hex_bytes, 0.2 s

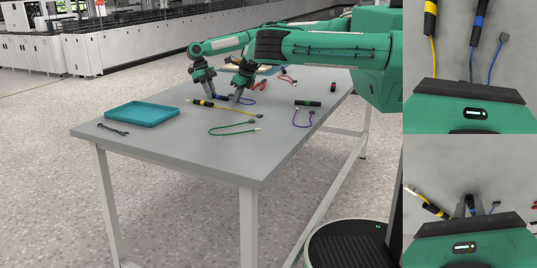R 20 451 1511, 31 90 -30, 69 0 73, 20. L 123 446 1416, -29 92 26, 65 -1 76, 4. Base. Camera 466, -2 39 92, 100 6 0

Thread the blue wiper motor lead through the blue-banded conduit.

800800800800800800FF3878807835800800800FFF800800800
